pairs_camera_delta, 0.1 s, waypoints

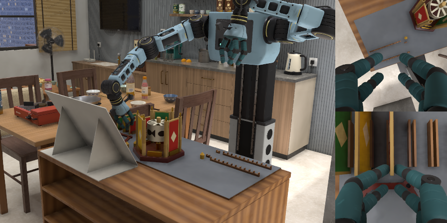R -195 64 1815, 29 79 54, 73 19 -66, 4, tips 19 -9 131, 19 11 131, -19 13 131, -19 -13 131. L 232 -188 1385, -17 97 17, -45 -23 86, 24, tips 19 20 131, 19 -20 131, -19 -20 131, -19 20 131. Base. Camera 590, 2 -97 -25

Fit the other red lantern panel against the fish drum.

R: position x=-1 y=-14 z=-3 rotation rx=-4.2 ry=-1.1 rz=+3.4 grip=-2 thumb thumb_x=+0 thumb_y=+0 thumb_z=+1 index index_x=+0 index_y=-1 index_z=+0 middle middle_x=+0 middle_y=-4 middle_z=+0 ring ring_x=+0 ring_y=+5 ring_z=+0 | L: position x=+0 y=+0 z=+0 rotation rx=-0.2 ry=+0.2 rz=+0.4 grip=-1 thumb thumb_x=+0 thumb_y=-1 thumb_z=+0 index index_x=+0 index_y=+1 index_z=+0 middle middle_x=+0 middle_y=+1 middle_z=+0 ring ring_x=+0 ring_y=+0 ring_z=+0 | base forward=+0 left=+0 turn_left=+0.0
